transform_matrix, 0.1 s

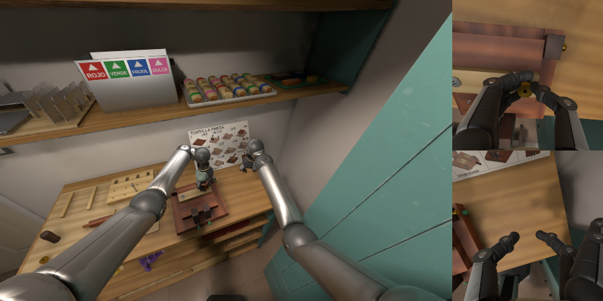R 701 -133 173, 30 -4 -95, 14 -99 8, 27, tips 0 -23 145, 23 101 130, 0 22 147, -23 101 131. L 648 110 108, 2 1 -100, 38 -92 0, 14, tips 0 13 143, 23 0 140, 0 -19 146, -23 -17 146. Base. Head 0 41. Camera 142 -1 810, 75 0 -66, 0 -100 0
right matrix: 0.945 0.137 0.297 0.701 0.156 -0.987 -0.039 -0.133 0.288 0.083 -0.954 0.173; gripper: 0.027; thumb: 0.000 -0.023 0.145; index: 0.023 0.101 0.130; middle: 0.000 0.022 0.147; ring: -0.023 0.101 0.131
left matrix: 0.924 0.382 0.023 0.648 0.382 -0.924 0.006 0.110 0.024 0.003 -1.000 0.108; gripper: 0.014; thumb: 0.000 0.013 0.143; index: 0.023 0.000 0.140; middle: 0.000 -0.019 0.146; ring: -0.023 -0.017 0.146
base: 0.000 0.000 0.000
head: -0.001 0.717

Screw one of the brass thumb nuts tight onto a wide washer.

right matrix: 0.945 0.137 0.298 0.701 0.156 -0.987 -0.040 -0.132 0.289 0.084 -0.954 0.173; thumb: 0.000 -0.024 0.145; index: 0.023 0.103 0.129; ring: -0.023 0.103 0.128
left matrix: 0.922 0.386 0.025 0.647 0.386 -0.923 0.003 0.111 0.024 0.007 -1.000 0.109; gripper: 0.000; thumb: 0.000 -0.010 0.131; index: 0.023 0.000 0.139; middle: 0.000 0.002 0.138; ring: -0.023 0.000 0.139
